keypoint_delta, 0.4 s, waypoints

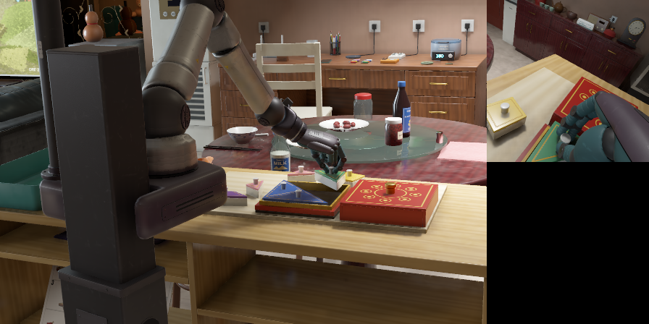R 208 541 1941, 23 94 27, 96 -17 -21, 6, tips 15 36 124, 24 56 125, 6 57 124, -10 42 56, -22 42 51. Base. Camera 639, -1 26 97, 100 5 0

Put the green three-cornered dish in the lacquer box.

R501510499503500501491502504t502511497i499493498m500496498r500500500l500500500
